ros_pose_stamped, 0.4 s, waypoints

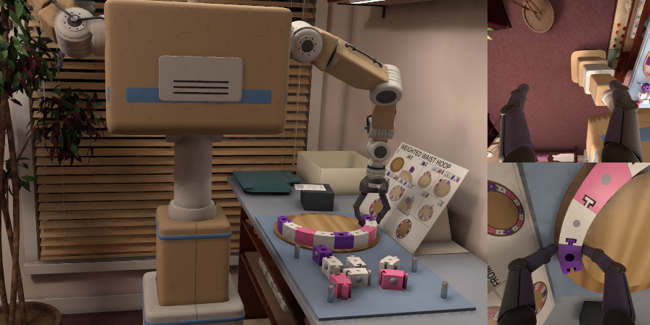R 192 -610 816, 2 1 -100, 14 99 2, 36, tips 0 -26 146, 0 27 146. L 297 279 1289, 0 0 -100, 0 -100 0, 126, tips 0 75 146, 0 -74 147. Base. Camera -1326 162 1390, 95 -21 -23, -21 -98 4
right_pose: {position: {x: 0.1925, y: -0.6102, z: 0.8161}, orientation: {x: 0.070, y: 0.997, z: 0.007, w: 0.010}}
right_gripper: {position: 0.0364}
right_thumb: {thumb_x: 0.0000, thumb_y: -0.0259, thumb_z: 0.1457}
right_index: {index_x: 0.0000, index_y: 0.0271, index_z: 0.1464}
left_pose: {position: {x: 0.2974, y: 0.2792, z: 1.2885}, orientation: {x: 1.000, y: 0.000, z: -0.001, w: 0.000}}
left_gripper: {position: 0.1261}
left_thumb: {thumb_x: 0.0000, thumb_y: 0.0746, thumb_z: 0.1460}
left_index: {index_x: 0.0000, index_y: -0.0740, index_z: 0.1466}
base: {forward: 0.0000, left: 0.0000, turn_left: 0.000}

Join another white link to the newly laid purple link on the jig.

right_pose: {position: {x: 0.1918, y: -0.6103, z: 0.8262}, orientation: {x: 0.070, y: 0.997, z: 0.007, w: 0.010}}
right_gripper: {position: 0.0412}
right_thumb: {thumb_x: 0.0000, thumb_y: -0.0294, thumb_z: 0.1457}
right_index: {index_x: 0.0000, index_y: 0.0286, index_z: 0.1465}
left_pose: {position: {x: 0.2972, y: 0.2794, z: 1.2886}, orientation: {x: 1.000, y: 0.000, z: -0.001, w: 0.001}}
